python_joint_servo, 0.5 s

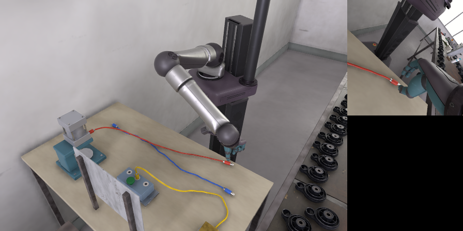R joints -25 77 60 91 143 -73 58, 179 372 63, -3 4 -100, -83 -56 0, 30, tips 15 24 124, 24 69 125, 6 70 125, -10 40 66, -22 39 59. Torso joints 766. Base. Camera 736 955 861, -35 -72 -60, -90 45 -1
arm.servo_j([-0.444, 1.338, 1.049, 1.582, 2.498, -1.279, 1.016])
arm.gripper.move(0.030)
arm.move_thumb(0.015, 0.024, 0.124)
arm.move_index(0.024, 0.069, 0.125)
arm.move_middle(0.006, 0.070, 0.125)
arm.move_ring(-0.010, 0.040, 0.066)
arm.move_little(-0.022, 0.039, 0.059)
torso.move(0.766)
base.move(0.000, 0.000, 0.000)

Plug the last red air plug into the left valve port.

arm.servo_j([-0.443, 1.403, 0.998, 1.562, 2.444, -1.259, 0.955])
arm.gripper.move(0.031)
arm.move_little(-0.021, 0.039, 0.059)
